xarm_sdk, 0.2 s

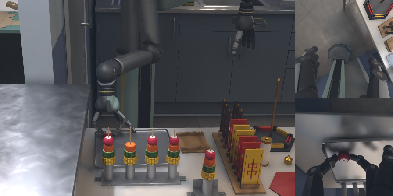R 211 -630 26, 21 -23 -95, 72 70 -1, 28, tips 0 -23 145, 23 98 133, 0 22 146, -23 98 133. L 481 -61 280, 0 0 -100, 0 -100 0, 126, tips 0 76 145, 23 -74 147, 0 -74 147, -23 -74 147. Base. Camera 1195 -1807 855, -52 75 -41, 82 57 2
right.set_servo_cartesian([210.6, -630.0, 26.2, -179.6, 18.2, 134.3])
right.set_gripper_position(186)
right.move_thumb(0.0, -23.2, 144.7)
right.move_index(23.0, 98.1, 133.0)
right.move_middle(0.0, 22.1, 145.9)
right.move_ring(-23.0, 97.7, 133.3)
left.set_servo_cartesian([481.1, -61.4, 279.8, -180.0, 0.1, 0.0])
left.set_gripper_position(850)
left.move_thumb(0.0, 75.7, 144.9)
left.move_index(23.0, -74.1, 146.5)
left.move_middle(0.0, -74.1, 146.5)
left.move_ring(-23.0, -74.1, 146.5)
base.move(0.0, 0.0, 0.0)

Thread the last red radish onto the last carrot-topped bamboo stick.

right.set_servo_cartesian([210.4, -630.0, 26.1, -180.0, 18.4, 134.6])
right.set_gripper_position(83)
right.move_thumb(0.0, -14.3, 141.8)
right.move_index(23.0, 92.1, 138.0)
right.move_middle(0.0, 10.2, 142.5)
right.move_ring(-23.0, 91.7, 138.3)
left.set_servo_cartesian([481.2, -61.5, 279.9, -180.0, 0.1, 0.0])
base.move(0.0, -0.1, 0.0)
